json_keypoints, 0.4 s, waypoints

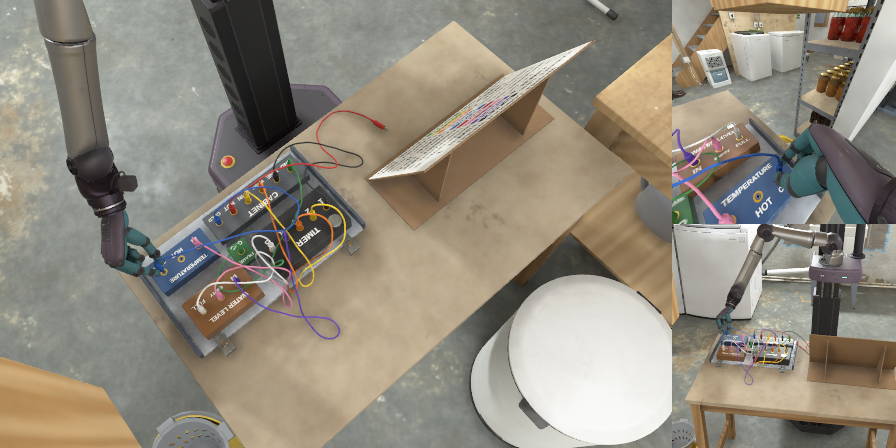R 385 -518 62, 49 30 -82, 51 -86 -1, 0, tips 13 35 125, 16 58 127, 7 44 68, -10 41 60, -22 40 55. Base. Camera 930 -433 1149, -33 21 -92, 63 77 -5
{"arm": {"points": [326.0, -553.9, 160.6, 379.3, -509.2, 62.2, 389.8, -526.8, 62.1], "thumb": [12.6, 35.4, 124.9], "index": [15.7, 57.6, 126.6], "middle": [6.7, 44.1, 67.5], "ring": [-9.6, 41.1, 60.3], "little": [-21.5, 39.7, 54.6]}, "base": [0.0, 0.0, 0.000]}

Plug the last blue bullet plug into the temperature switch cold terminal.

{"arm": {"points": [325.3, -552.6, 158.1, 379.1, -509.3, 59.5, 389.4, -526.5, 59.6], "thumb": [14.2, 42.1, 123.0], "index": [16.8, 50.6, 124.6], "middle": [5.9, 43.8, 66.2], "ring": [-9.7, 41.1, 60.3], "little": [-21.1, 40.2, 54.2]}, "base": [0.4, 0.0, 0.000]}
